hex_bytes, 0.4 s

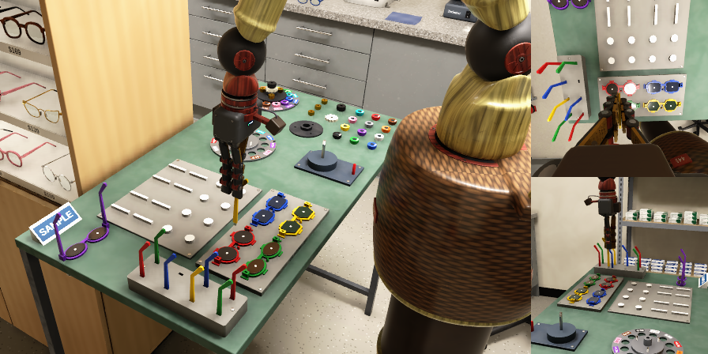R -41 591 851, -4 100 2, 50 1 87, 3. Base. Camera 754, 2 55 83, 100 -3 0

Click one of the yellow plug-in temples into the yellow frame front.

6C0C9C7F98057D27FEFFF800800800
